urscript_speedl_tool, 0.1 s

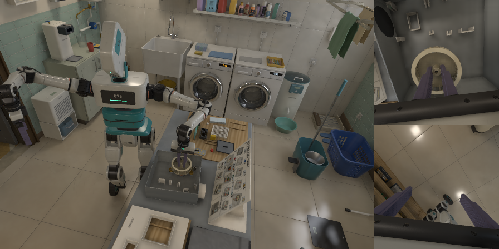R -780 836 915, 0 100 0, -58 0 82, 128. L 37 1019 928, 0 100 1, -99 0 12, 21. Base. Camera 1105, 4 61 79, 100 -7 0

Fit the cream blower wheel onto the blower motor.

speedl(in_tool([0.000, 0.000, 0.000, 0.00, 0.00, 0.00]), a=5) # right
rq_move(0) # right
speedl(in_tool([0.001, 0.000, 0.024, 0.00, 0.00, 0.00]), a=5) # left
rq_move(255) # left
set_base([0.000, 0.000, 0.00])
